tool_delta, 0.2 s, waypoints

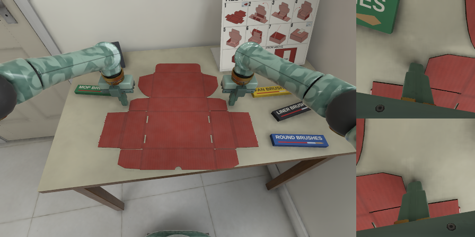R 212 526 448, 0 100 -1, 100 0 0, 0. L -212 525 448, 2 100 0, 100 -2 0, 0. Base. Head 0 55. Camera 543, 0 82 57, 100 0 0

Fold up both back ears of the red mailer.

R501499509500500500500 L501500509500500500501 B500500500 E501500
